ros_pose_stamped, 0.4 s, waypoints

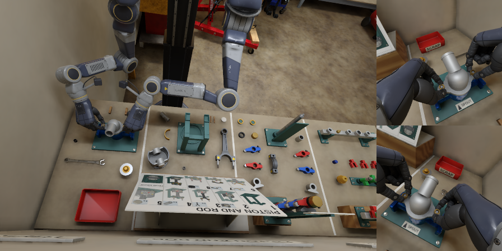R 401 -305 959, -3 36 -93, 100 10 0, 1, tips 15 35 124, 16 59 125, 6 44 73, -10 40 64, -21 39 58. L 400 -208 960, -3 -45 -89, -100 8 0, 2, tips 15 -34 124, 16 -57 126, 6 -44 72, -10 -40 64, -21 -39 58. Base. Camera 783 -20 1765, -46 10 -88, -3 99 13
right_pose: {position: {x: 0.4005, y: -0.3052, z: 0.9590}, orientation: {x: -0.661, y: -0.728, z: -0.122, w: 0.134}}
right_gripper: {position: 0.0011}
right_thumb: {thumb_x: 0.0148, thumb_y: 0.0350, thumb_z: 0.1240}
right_index: {index_x: 0.0160, index_y: 0.0585, index_z: 0.1249}
right_middle: {middle_x: 0.0063, middle_y: 0.0437, middle_z: 0.0727}
right_ring: {ring_x: -0.0099, ring_y: 0.0403, ring_z: 0.0640}
right_little: {little_x: -0.0212, little_y: 0.0390, little_z: 0.0581}
left_pose: {position: {x: 0.4003, y: -0.2082, z: 0.9604}, orientation: {x: 0.659, y: -0.715, z: 0.159, w: 0.170}}
left_gripper: {position: 0.0017}
left_thumb: {thumb_x: 0.0153, thumb_y: -0.0337, thumb_z: 0.1242}
left_index: {index_x: 0.0159, index_y: -0.0571, index_z: 0.1256}
left_middle: {middle_x: 0.0063, middle_y: -0.0437, middle_z: 0.0720}
left_ring: {ring_x: -0.0095, ring_y: -0.0400, ring_z: 0.0638}
left_little: {little_x: -0.0211, little_y: -0.0390, little_z: 0.0575}
base: {forward: 0.0000, left: 0.0000, turn_left: 0.000}

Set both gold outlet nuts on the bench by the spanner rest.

right_pose: {position: {x: 0.4011, y: -0.3052, z: 0.9619}, orientation: {x: -0.661, y: -0.728, z: -0.123, w: 0.134}}
right_gripper: {position: 0.0000}
right_thumb: {thumb_x: 0.0159, thumb_y: 0.0469, thumb_z: 0.1203}
right_index: {index_x: 0.0170, index_y: 0.0490, index_z: 0.1220}
right_middle: {middle_x: 0.0063, middle_y: 0.0437, middle_z: 0.0690}
right_ring: {ring_x: -0.0099, ring_y: 0.0403, ring_z: 0.0601}
right_little: {little_x: -0.0209, little_y: 0.0396, little_z: 0.0543}
left_pose: {position: {x: 0.3994, y: -0.2078, z: 0.9628}, orientation: {x: 0.659, y: -0.715, z: 0.159, w: 0.171}}
left_gripper: {position: 0.0000}
left_thumb: {thumb_x: 0.0162, thumb_y: -0.0436, thumb_z: 0.1214}
left_index: {index_x: 0.0177, index_y: -0.0460, index_z: 0.1218}
left_middle: {middle_x: 0.0063, middle_y: -0.0437, middle_z: 0.0682}
left_ring: {ring_x: -0.0095, ring_y: -0.0400, ring_z: 0.0595}
left_little: {little_x: -0.0206, little_y: -0.0397, little_z: 0.0548}
base: {forward: 0.0000, left: 0.0001, turn_left: 0.000}
